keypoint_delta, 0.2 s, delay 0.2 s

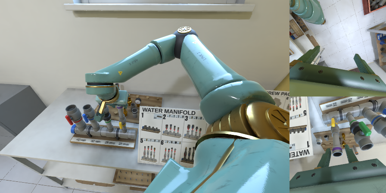R -115 365 371, 6 88 47, -100 2 9, 44. L -522 112 -386, 0 100 0, -70 0 -72, 110. Base. Head -46 40. Camera 641, 0 64 77, 100 0 0

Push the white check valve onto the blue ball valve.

R509465511515503490496502502 L500500500 B500500500
